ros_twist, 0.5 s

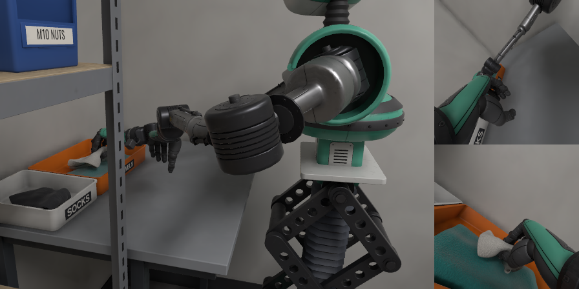R 738 -76 70, 62 -1 -79, 79 1 62, 9, tips 15 28 125, 21 52 126, 5 51 127, -14 49 123, -28 49 109. L 419 75 131, 12 -20 -97, -46 86 -23, 33, tips 15 -23 124, 21 -71 126, 5 -71 125, -12 -71 121, -28 -73 109. Base. Camera 106 942 470, 20 -94 -29, -97 -22 5

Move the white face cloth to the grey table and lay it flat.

right_twist: {linear: {x: -0.004, y: -0.003, z: 0.098}, angular: {x: 0.01, y: 0.04, z: 0.00}}
right_gripper: {position: 0.000}
right_thumb: {thumb_x: 0.000, thumb_y: 0.000, thumb_z: 0.000}
right_index: {index_x: 0.000, index_y: 0.000, index_z: 0.000}
right_middle: {middle_x: 0.000, middle_y: 0.000, middle_z: 0.000}
right_ring: {ring_x: 0.000, ring_y: 0.000, ring_z: 0.000}
right_little: {little_x: 0.000, little_y: 0.000, little_z: 0.000}
left_twist: {linear: {x: 0.000, y: 0.000, z: 0.000}, angular: {x: 0.00, y: 0.00, z: 0.00}}
left_gripper: {position: 0.033}
left_thumb: {thumb_x: 0.000, thumb_y: 0.000, thumb_z: 0.000}
left_index: {index_x: 0.000, index_y: 0.000, index_z: 0.000}
left_middle: {middle_x: 0.000, middle_y: 0.000, middle_z: 0.000}
left_ring: {ring_x: 0.000, ring_y: 0.000, ring_z: 0.000}
left_little: {little_x: 0.000, little_y: 0.000, little_z: 0.000}
cmd_vel: {linear: {x: 0.000, y: 0.000}, angular: {z: 0.000}}
